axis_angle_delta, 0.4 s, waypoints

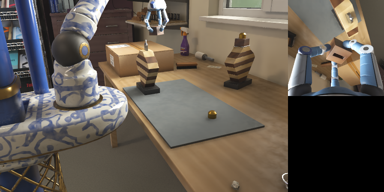R 496 372 300, 0 0 -100, -45 89 0, 43, tips 0 -24 143, 30 11 145, -31 12 145. Base. Camera 28 -791 431, 29 89 -36, 94 -33 -4

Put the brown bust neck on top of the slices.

position: -5.0 -2.3 1.2; rotation: -0.01 0.00 -1.00 25.3; gripper: 2.8; thumb: 0.0 0.4 -0.2; index: -2.0 -0.5 -0.7; middle: 2.1 -0.4 -0.7
base: 0.0 0.0 0.0
